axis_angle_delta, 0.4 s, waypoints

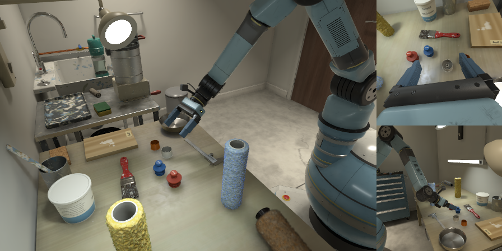R 804 301 127, 48 67 -57, 81 -58 0, 94. Camera 522 1000 605, 27 -81 -53, -95 -30 -2

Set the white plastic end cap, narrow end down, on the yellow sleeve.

position: 3.6 1.6 -10.5; gripper: 6.5
